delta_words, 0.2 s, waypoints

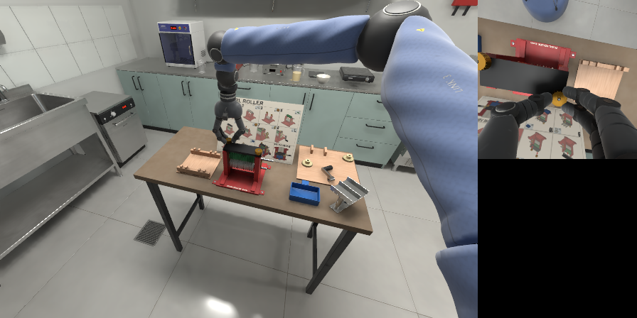R -43 457 704, 0 100 1, -99 -1 17, 16, tips 0 -20 175, 15 19 177, -15 18 177. Base. Head 2 39. Camera 649, 0 63 77, 100 0 0

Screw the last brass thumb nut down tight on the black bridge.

R left 1 near 1 cw 24 close 15t500525488i500480492m500484493
